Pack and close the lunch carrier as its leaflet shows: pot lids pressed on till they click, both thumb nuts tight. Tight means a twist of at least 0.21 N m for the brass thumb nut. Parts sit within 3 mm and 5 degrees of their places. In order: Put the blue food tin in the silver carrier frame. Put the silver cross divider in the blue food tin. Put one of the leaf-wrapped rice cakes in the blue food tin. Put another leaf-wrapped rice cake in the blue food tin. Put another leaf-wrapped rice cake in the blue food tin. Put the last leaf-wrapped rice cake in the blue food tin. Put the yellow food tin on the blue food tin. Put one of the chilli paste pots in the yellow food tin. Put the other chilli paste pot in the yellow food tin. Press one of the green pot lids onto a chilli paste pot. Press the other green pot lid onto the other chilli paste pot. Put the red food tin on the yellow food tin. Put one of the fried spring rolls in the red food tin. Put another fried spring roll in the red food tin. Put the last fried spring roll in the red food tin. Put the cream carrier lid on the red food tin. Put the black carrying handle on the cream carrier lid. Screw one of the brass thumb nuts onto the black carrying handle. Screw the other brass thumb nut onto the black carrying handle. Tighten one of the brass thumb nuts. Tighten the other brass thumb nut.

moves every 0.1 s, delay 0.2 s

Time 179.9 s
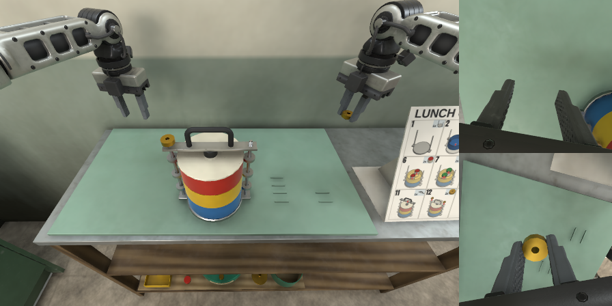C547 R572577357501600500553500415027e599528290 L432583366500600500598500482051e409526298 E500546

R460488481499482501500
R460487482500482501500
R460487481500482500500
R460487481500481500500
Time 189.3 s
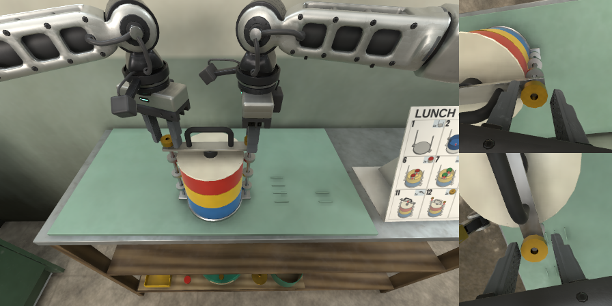C547 R510573328501600500503500600038e576519301 L465573328500600500406500535039e402523294 E500546

R500500500500449500500 L500500500500448500500
R500500500500447500500 L500500500500447500500e501494500
R500500500500448500500 L500500500500446500500
R500500500500448500500 L500500500500446500500
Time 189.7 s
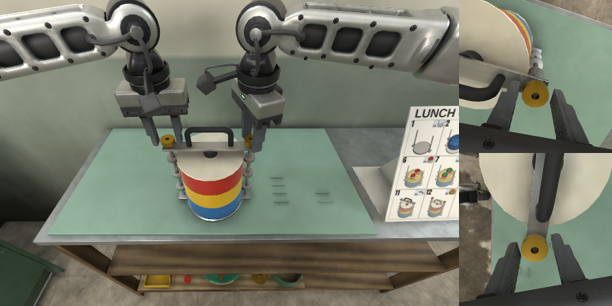C547 R509573327501600500446500584038e576521301 L465573328500600500404500473039e402522294 E500546

R500500500500448500500 L500500500500446500500
R500500500500447500500 L500500500500446500500
R500500500500447500500 L500500500500447500500
R500500500500448500500 L500500500500447500500e500494499
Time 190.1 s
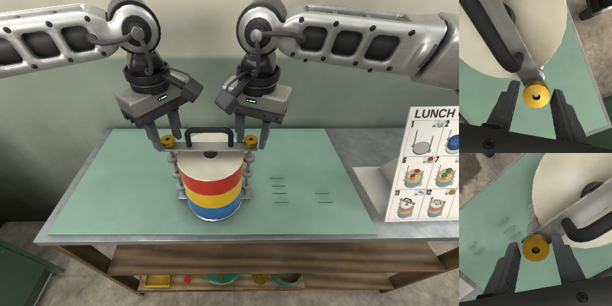C547 R509573327500600501402500521038e577522301 L465573328499600500453500412039e402521294 E500546

R500500500500448500500 L500500500500446500500
R500500500500447500500 L500500499500446500500
R499500500500447500500 L501500499500446500500
R499500500500448500500 L500500500500446500500
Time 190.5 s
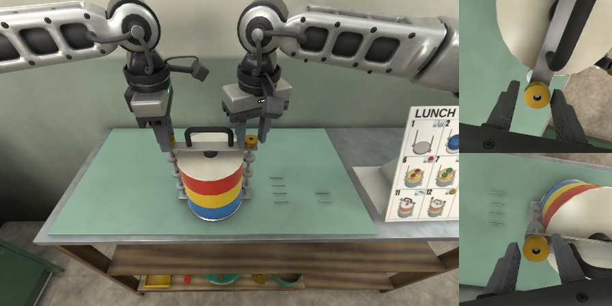C547 R509573327500600501422500438038e577524301 L465573328500600499540500408039e402519293 E500546

R500500500500448501500 L500500500500446500500
R500500500500448501500 L500500500500446500500
R500500500500448500500e500499500 L500500500500446500500
R500500500500447500500 L500500500500446500500
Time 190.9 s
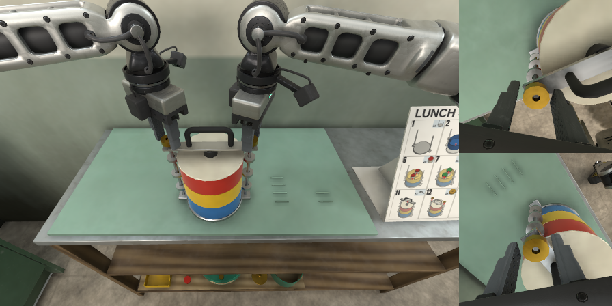C547 R509573327499600500479500402038e577525301 L465573327500600499590499456039e402519293 E500546

R500500500500447500500 L500500500500447500500e501492499
R500500500500448500500 L500500500500447500500
R500500500500448500500 L500500500500446500500
R500500499500447500500 L500500500500446500500
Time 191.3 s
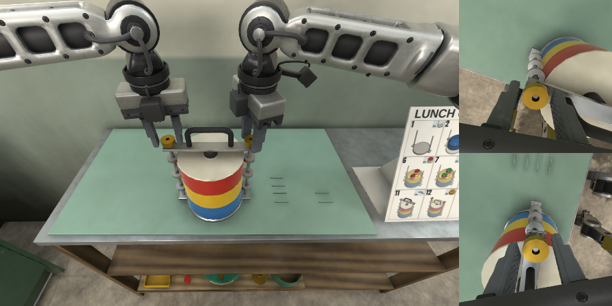C547 R509573327499600499562500422038e577525302 L465573328501600500590499543039e402516293 E500546

R500500499500447500500 L500500500500446500500
R500500500500451500500 L500500500500450500500
R500500500500470500500 L500500500500469500500
R500500500500489500500 L500500500500489500500
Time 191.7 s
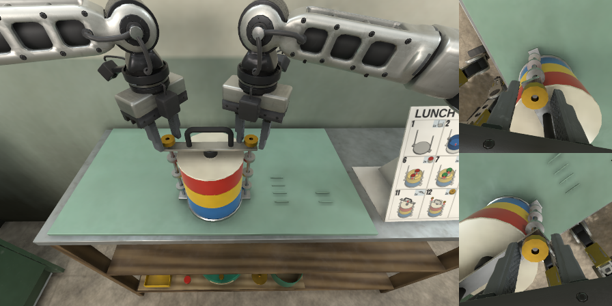C547 R509573327499600499598500479038e576526302 L465573328501600500541499591039e402515292 E500546

hold
hold
R500500500500501500486 L500500500500500500485
hold
